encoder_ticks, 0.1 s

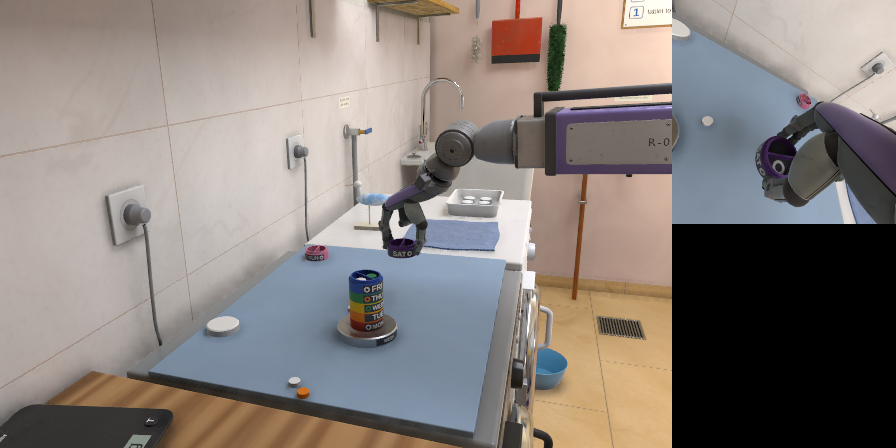R joints -7 86 26 -11 -51 18, 663 67 966, 0 0 -100, 99 -11 0, 49, tips 15 14 122, 24 79 123, 7 79 123, -8 28 64, -17 30 56. Torso joints 699. Base. Camera 162 930 1307, 58 -76 -28, -80 -60 -4
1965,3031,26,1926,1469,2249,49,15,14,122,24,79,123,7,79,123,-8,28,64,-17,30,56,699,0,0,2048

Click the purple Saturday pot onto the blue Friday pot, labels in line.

1956,3041,26,2005,1469,2127,35,16,36,117,23,66,122,6,67,120,-8,28,63,-17,30,57,699,0,0,2048
